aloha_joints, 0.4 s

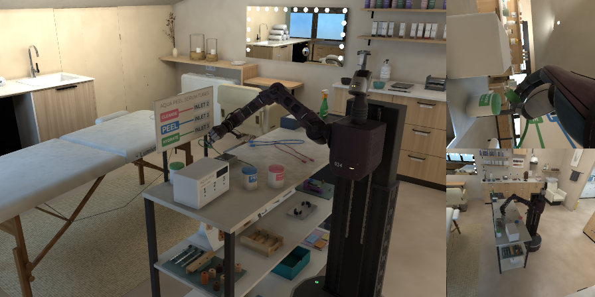R joints 31 122 -89 81 54 55 9, 276 -645 1032, 64 -42 -64, 74 56 38, 8, tips 13 30 104, 19 53 105, 5 49 105, -9 35 47, -18 35 43. Torso joints 643. Base. Camera 1575 700 1713, -67 -65 -35, -69 72 0
[0.544, 2.122, -1.556, 1.409, 0.936, 0.963, 0.152, 0.10, 0.013, 0.030, 0.104, 0.019, 0.053, 0.105, 0.005, 0.049, 0.105, -0.009, 0.035, 0.047, -0.018, 0.035, 0.043, 0.643, 0.000, 0.000, 0.000]

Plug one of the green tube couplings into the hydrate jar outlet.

[0.777, 1.936, -1.479, 1.348, 1.007, 0.710, -0.467, 0.00, 0.015, 0.050, 0.096, 0.018, 0.043, 0.102, 0.004, 0.039, 0.100, -0.009, 0.035, 0.047, -0.018, 0.035, 0.043, 0.643, 0.000, 0.000, 0.000]
